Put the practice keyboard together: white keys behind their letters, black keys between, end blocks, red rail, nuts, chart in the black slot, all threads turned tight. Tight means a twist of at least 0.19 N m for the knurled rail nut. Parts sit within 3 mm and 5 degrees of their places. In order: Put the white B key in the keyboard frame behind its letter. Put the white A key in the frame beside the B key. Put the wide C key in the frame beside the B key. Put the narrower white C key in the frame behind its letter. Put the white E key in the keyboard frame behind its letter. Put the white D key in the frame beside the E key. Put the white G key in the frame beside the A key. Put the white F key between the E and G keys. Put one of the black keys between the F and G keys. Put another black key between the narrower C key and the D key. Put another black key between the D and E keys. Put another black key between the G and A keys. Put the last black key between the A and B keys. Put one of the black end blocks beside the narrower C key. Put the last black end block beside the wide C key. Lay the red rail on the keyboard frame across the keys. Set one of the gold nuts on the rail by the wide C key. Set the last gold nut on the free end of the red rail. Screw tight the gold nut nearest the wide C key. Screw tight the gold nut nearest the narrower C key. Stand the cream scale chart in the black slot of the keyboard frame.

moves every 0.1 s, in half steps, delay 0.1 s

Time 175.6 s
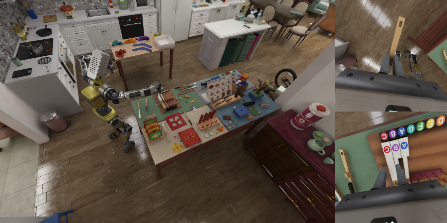C553 R479830560500600500592500538026e452751498 L334783609500600500577500437011e263739610

R510442450499540503496e516458449
R512466430499554503500
R513486417499564503500
R514496415498568504500
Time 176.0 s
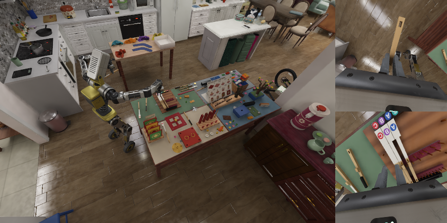C553 R481822546499600500600501501022e455745483 L334783609500600500577500437011e263739610

R516498414497570502500
R514500415497570502500e500492430
R514500415498570501500e496494428
R516500414497570502500e493498430
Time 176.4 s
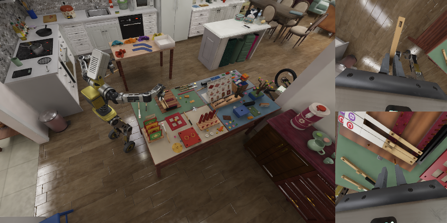C553 R485821528497600499587502450022e456743467 L334783609500600500577500437011e263739610

R515500412497570502500e489498432
R514500415497568502500e487508431
R514500415496568500500e484516435
R515500412496570500500e482518436
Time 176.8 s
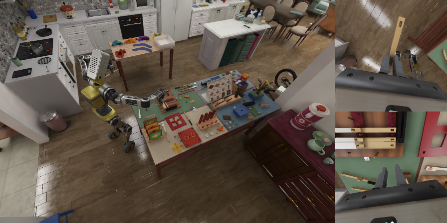C553 R488821508496600498549501413022e453745451 L334783609500600500577500437011e263739610

R516498414496570500500
R516498414494568501500
R516500414494568501500
R516500414496570500500
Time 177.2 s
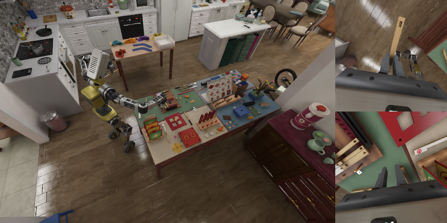C553 R491821489494600497499497400022e448748439 L334783609500600500577500437011e262739610

R514500415496570500500
R513500413494568501500
R516500414494568501500
R516500414493568500500
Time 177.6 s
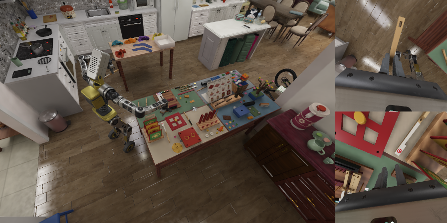C553 R495821470492600497448494415022e442750430 L334783609500600500577500437011e262739610

R514500415493568500500
R515502416493566500500e479512477
R514506419493564500500e484512484
R512518434495554499500e491508493
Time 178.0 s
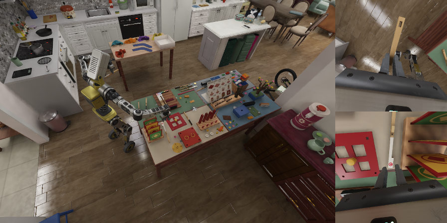C553 R498822452491599497413490451022e439752425 L334783609500600500577500437011e263740610

R508528451496538500500
R505530474497520499500
R501526490497508499500
R500516500500502500500
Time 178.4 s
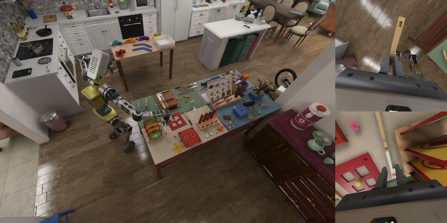C553 R499827445490599496406489469022e439752425 L334783609500600500577500437011e263739610

R500506500
hold
hold
hold
R502508499
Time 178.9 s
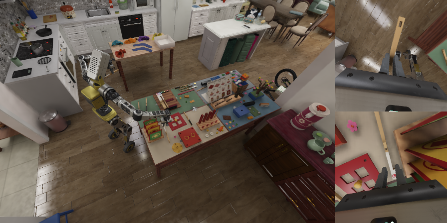C553 R499828445490599497406489469022e439752426 L334783609500600500577500437011e263739610

R501518497
R501528497
R500534500
R500538500
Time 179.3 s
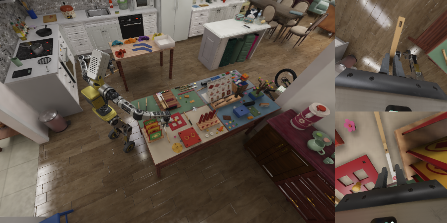C553 R499834444490599497406489469022e441752428 L334783609500600500577500437011e263739610

R500538500
R500538500
R499538498
R500538500
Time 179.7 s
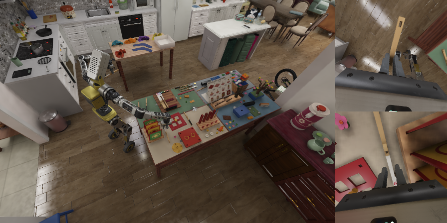C553 R499842444490599497406489469022e444752432 L334783609500600500577500437011e263739610

R500536500
R500530500e508512516
R502522499e504514511
R500512500
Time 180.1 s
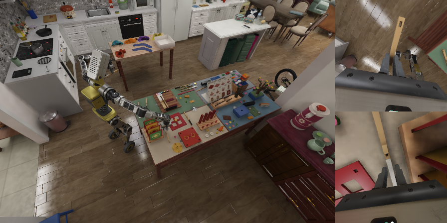C553 R499849444490599497406489469022e446754436 L334783609500600500577500437011e263739610

hold
hold
hold
R500500500500500500478
hold
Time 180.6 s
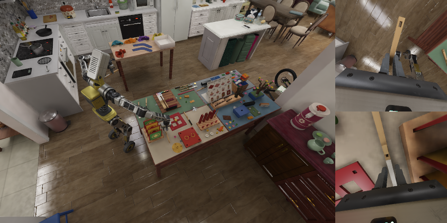C553 R499850444490599497406489469022e446754436 L334783609500600500577500437011e263739610

hold
hold
hold
hold
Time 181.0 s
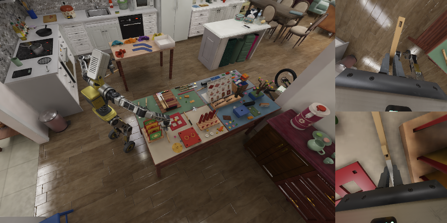C553 R499850444490599497406489469011e446754436 L334783609500600500577500437011e263739610

R500488500
R500470500
R500444500
R500422507500498500500
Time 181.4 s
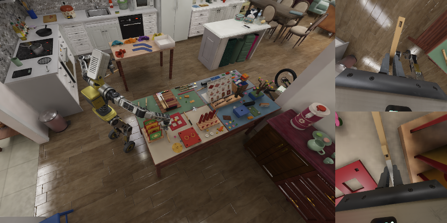C553 R499843444490599497406490469011e443753432 L334783609500600500577500437011e263739610

R495414526502490499500
R489418551502484499500
R485436576502476499500
R483456592503468498500
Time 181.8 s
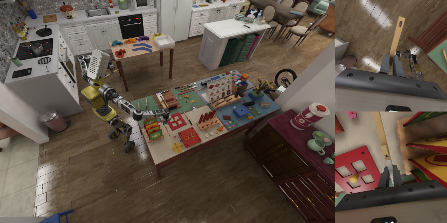C553 R497826455492600497410491458011e439751426 L334783609500600500577500437011e263739610

R482468602505466497500
R480472603504466495500
R480472603502466496500
R480472603503466498500
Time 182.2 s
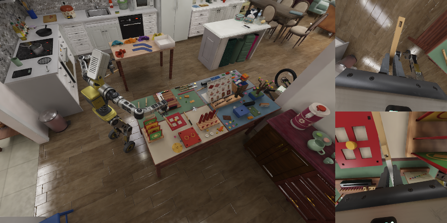C553 R493819477496600498424495436011e443750431 L334783609500600500577500437011e263739610

R480472603505466497500
R481472600504466495500
R482474590502470496500
R484478578501476497500
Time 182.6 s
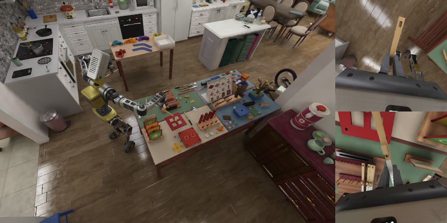C553 R488813499499600499442499419011e448749440 L334783609500600500577500437011e263739610

R491486555501482497500
R494492532502488499500e508492521
R497496514e502488511
Re501494502
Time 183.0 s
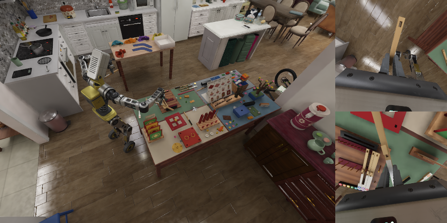C553 R487811507500600500450500413011e451747445 L334783609500600500577500437011e263739610

hold
hold
B499500501
B493500508
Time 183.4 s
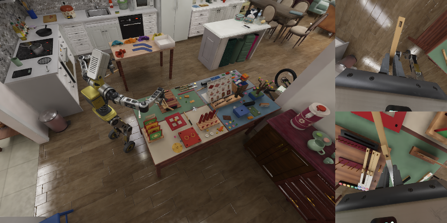C553 R487811507499600500450500413011e451747445 L334783609500600500578500437011e262739609

B481500522
R498498501 L496498498 B468499538
L493498497 B456498552
B447497561
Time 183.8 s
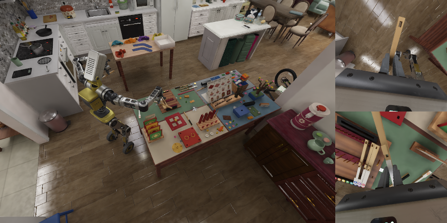C553 R477811514499600500459500409011e448747448 L315783599500600500584500445011e243739591

R500498500 B443496567
L498498497 B442496569
B444497566
R500500500 B450497560
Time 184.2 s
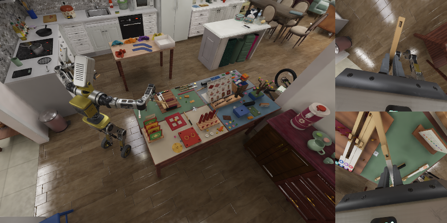C553 R457811522500600500479500402011e442747452 L280783572500600500593500464011e212739550

L501500502 B458498550
R503502501 B469499536
R503502501 B483499521
R503502501 L504502502 B497499509
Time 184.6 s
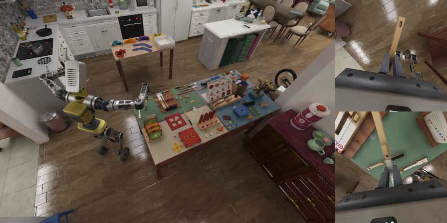C553 R445810525500600500491500400011e439747454 L263783553500600500597500475011e199739524

R503504501 B511500511
B523501524
R498500504 B535502539
B545502552
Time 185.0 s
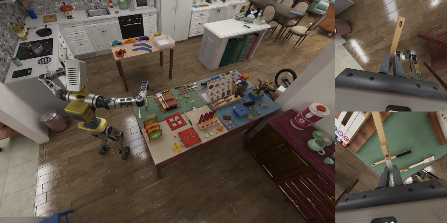C553 R442811543499600500498500400011e440747471 L259783559500600500598500482011e196739525

R500500504499500498500 L499500503 B554503561
R500500504 B559504568
B561504571
B561504571
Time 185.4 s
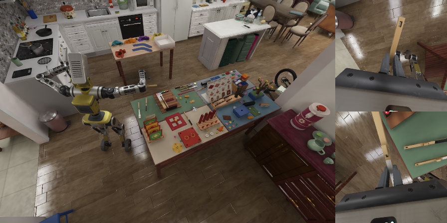C553 R425811594500600500518500402011e437747523 L243783572500600500600500502011e188739527

L499500498 B558504567
B553503560
B544502551
B534501539
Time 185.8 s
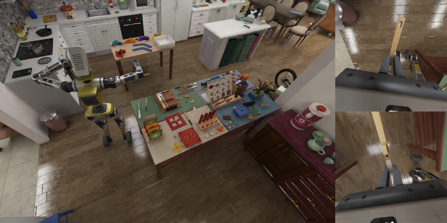C553 R400811637500600499536499407011e426747570 L225783582500600500598500520011e180739526

B522501525
R502498496 L502498499 B509501510
R504498495 B503500499
B505500491
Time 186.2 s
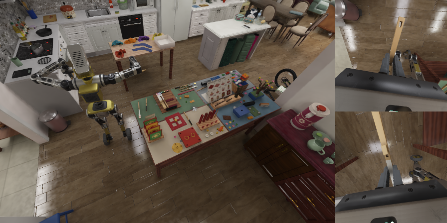C553 R393811646500600500540500408011e422747580 L220783584500600500597500525011e177739527

B512499484
B518499477
R500502500 L502500503 B524499471
B529500465
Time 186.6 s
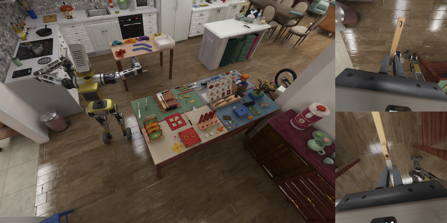C553 R401811647500600500534500406011e424747579 L224783596500600500598500518011e177739542

B533499459
B537498454
R503500501 L501500502 B542498448
B546498443
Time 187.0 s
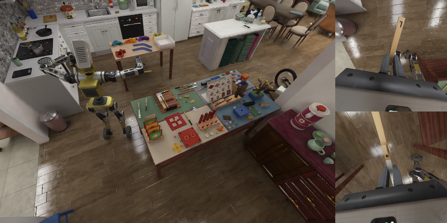C553 R415811648500600500520500402011e429748578 L233783623500600500600500504011e179739576

B549497438
R500500500 B552497433
B555496429
B558496426
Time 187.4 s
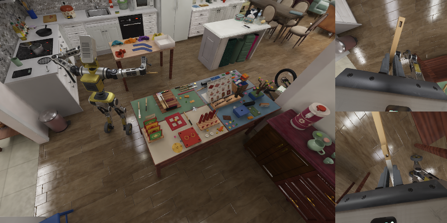C553 R437811646500600500500500400011e436748574 L253783659500600500599500484011e191739624

B561496424
B563496421
B564495419
R502502499 B565495417
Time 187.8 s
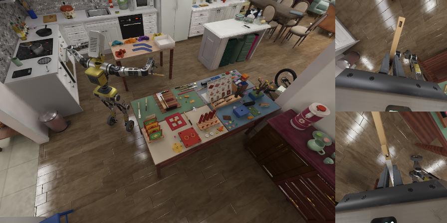C553 R461811639500600500476500403011e443748569 L286783695500600500592500461011e217739676

B565495417
B566495417
L502500499 B566495417
B565495417
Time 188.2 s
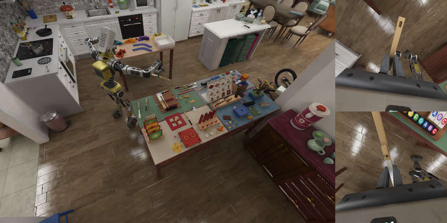C553 R484811625500600500452500412011e449748562 L329783724500600500579500439011e257739722

B564495418
B562495421
B560495423
B558496426
